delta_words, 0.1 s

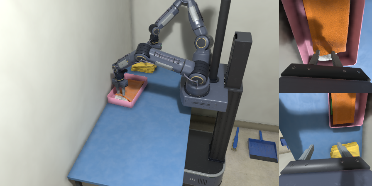R 80 938 1693, -2 100 -3, -94 -1 35, 80. L -170 1090 1448, 0 100 0, 84 0 -55, 40. Base. Camera 1159, -2 60 80, 100 3 0

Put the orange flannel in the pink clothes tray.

R right 6 up 1 away 1 tipaway 0 L left 3 down 1 near 3
